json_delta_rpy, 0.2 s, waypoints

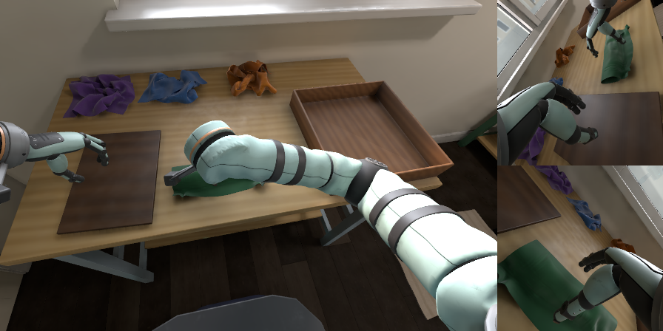R 490 -2 49, 0 -1 -100, 100 4 0, 78, tips 12 -6 104, 18 84 105, 3 84 105. L 475 226 112, 0 0 -100, -71 71 0, 36, tips 13 -15 105, 18 -63 105, 3 -64 105. Base. Camera 201 -14 488, 52 -14 -84, -18 -98 5

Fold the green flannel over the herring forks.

{"right": {"position": {"x": 1.1, "y": -0.2, "z": -4.8}, "grip": 0.87, "thumb": {"thumb_x": 0.0, "thumb_y": 4.4, "thumb_z": 0.5}, "index": {"index_x": 0.0, "index_y": -3.0, "index_z": 0.5}, "middle": {"middle_x": 0.0, "middle_y": -3.5, "middle_z": 0.0}}, "left": {"position": {"x": -0.2, "y": 0.0, "z": -0.3}, "thumb": {"thumb_x": 0.2, "thumb_y": -0.3, "thumb_z": 0.0}, "index": {"index_x": -0.1, "index_y": 0.3, "index_z": 0.0}, "middle": {"middle_x": 0.0, "middle_y": 0.3, "middle_z": -0.1}}}
